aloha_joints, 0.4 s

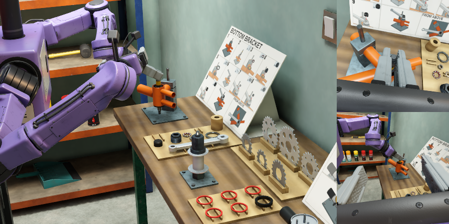R joints 145 111 62 116 9 -92 132, 363 -306 1215, 16 99 -7, 95 -13 29, 94. L joints 101 37 81 132 -1 119 63, 493 92 1028, 82 14 -55, 16 -99 0, 12. Torso joints 727. Camera 288 -1708 1645, 12 92 -38, 99 -15 -4
[1.765, 0.647, 1.409, 2.307, -0.010, 2.083, 1.106, 0.12, 2.530, 1.939, 1.076, 2.032, 0.160, -1.598, 2.299, 1.00, 0.727]

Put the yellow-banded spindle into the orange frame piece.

[1.754, 0.647, 1.395, 2.309, -0.024, 2.077, 1.117, 0.00, 2.530, 1.937, 1.075, 2.032, 0.160, -1.597, 2.298, 1.00, 0.727]
